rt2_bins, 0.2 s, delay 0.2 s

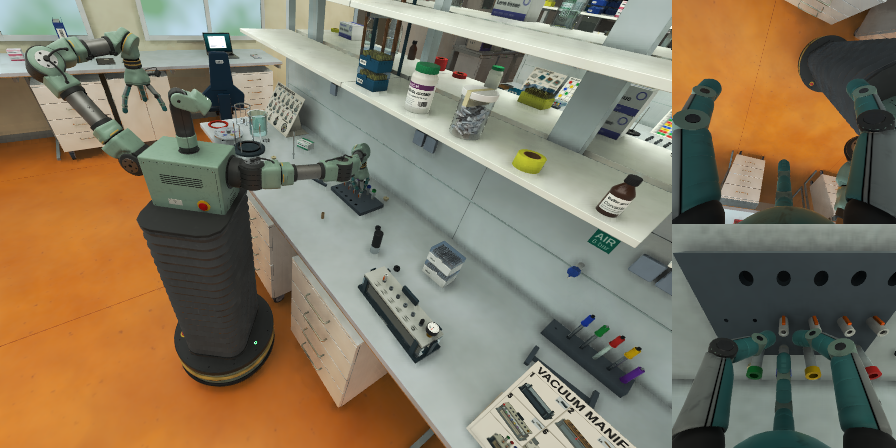R 501 -666 982, 12 -15 -98, 98 18 9, 23, tips 0 -20 146, 17 10 146, -17 10 147. L 320 319 1366, 0 0 -100, 0 -100 0, 142, tips 0 82 147, 71 -41 147, -71 -41 147. Base. Camera -927 -545 1903, 77 -1 -64, 8 -99 11

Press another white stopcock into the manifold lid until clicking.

0 128 128 122 128 128 128 227 128 128 128 128 128 128 128 128 128 128 128 128 128 128 128 0 128 128 128 128 128 128 128 128 128 128 128 128
